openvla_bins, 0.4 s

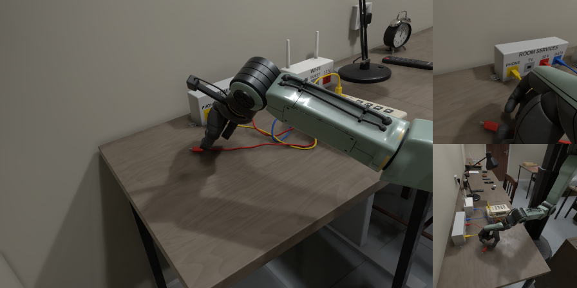R -24 -7 761, -42 72 55, 18 -52 83, 11, tips 22 35 128, 23 78 131, 8 52 89, -14 48 80. Base. Camera 1172, -11 -85 -51

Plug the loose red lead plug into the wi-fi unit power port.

115 146 143 127 121 125 24 128 128 128 128 128 128 128 128 128 128 128 128 128 128 128
